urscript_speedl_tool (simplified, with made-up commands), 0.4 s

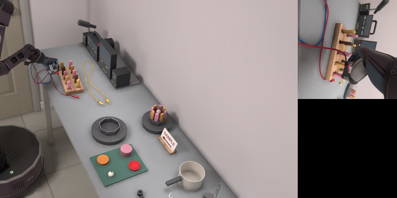R -382 1202 1570, 58 69 -43, 50 11 86, 3, tips 15 28 90, 15 48 91, 5 38 53, -8 35 47, -18 35 43. Base. Camera 1295, 7 64 76, 99 -11 0

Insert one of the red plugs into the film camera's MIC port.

speedl(in_tool([0.124, 0.135, -0.146, -0.28, -0.09, -0.45]), a=5)
rq_move(255)
set_thumb([-0.002, -0.008, 0.003])
set_index([-0.002, 0.010, 0.005])
set_middle([0.000, 0.000, 0.000])
set_ring([-0.002, 0.004, -0.001])
set_little([0.000, 0.000, 0.000])
set_base([0.000, 0.000, 0.000])
